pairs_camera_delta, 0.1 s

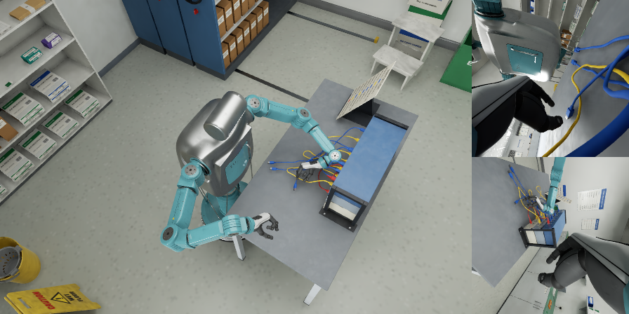R 154 311 1365, 60 68 41, 57 -73 38, 14, tips 15 26 124, 15 68 126, 6 44 74. L 363 122 1843, -35 84 41, 94 31 16, 14, tips 16 -27 124, 16 -67 126, 6 -44 74. Base. Camera 2526, -9 -52 -85

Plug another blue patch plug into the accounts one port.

R: position x=+0 y=+0 z=+0 thumb thumb_x=+0 thumb_y=+0 thumb_z=+0 index index_x=+0 index_y=+0 index_z=+0 middle middle_x=+0 middle_y=+0 middle_z=+0 | L: position x=-1 y=-1 z=+2 rotation rx=+0.1 ry=+0.0 rz=+0.2 grip=+1 thumb thumb_x=+0 thumb_y=+0 thumb_z=+0 index index_x=+0 index_y=+0 index_z=+0 middle middle_x=+0 middle_y=+0 middle_z=+0 | base forward=+0 left=+0 turn_left=+0.0
